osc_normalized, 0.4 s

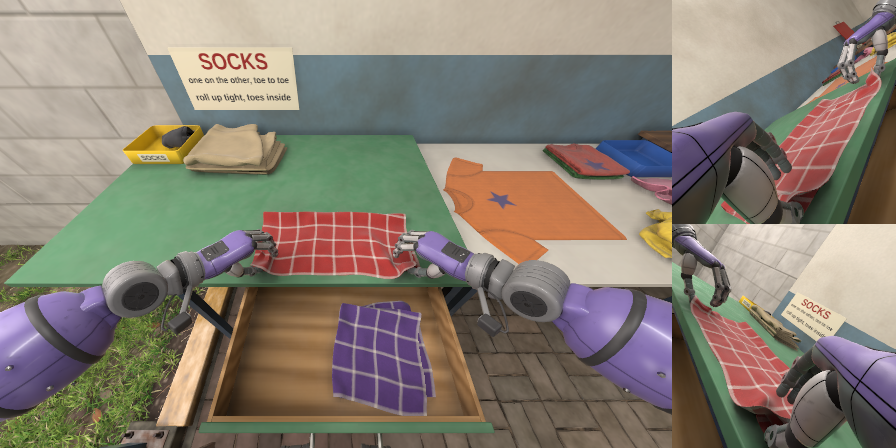R 450 -158 850, 36 34 -87, 62 61 50, 33, tips 15 23 125, 21 70 125, 4 71 125, -13 71 121. L 453 160 850, 36 -35 -86, -61 61 -50, 33, tips 15 -23 124, 21 -71 125, 4 -71 125, -13 -71 122. Base. Head 0 48. Camera 174 0 1283, 67 0 -74, 0 -100 0

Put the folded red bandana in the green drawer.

[-0.136, 0.005, 0.002, -0.008, 0.010, 0.021, 0.31, 0.000, 0.000, 0.000, 0.000, 0.000, 0.000, 0.000, 0.000, 0.000, 0.000, 0.000, 0.000, -0.135, 0.008, -0.001, 0.013, 0.010, -0.023, 0.30, 0.000, 0.000, 0.000, 0.000, 0.000, 0.000, 0.000, 0.000, 0.000, 0.000, 0.000, 0.000, 0.000, 0.000, 0.000, 0.000, 0.000]
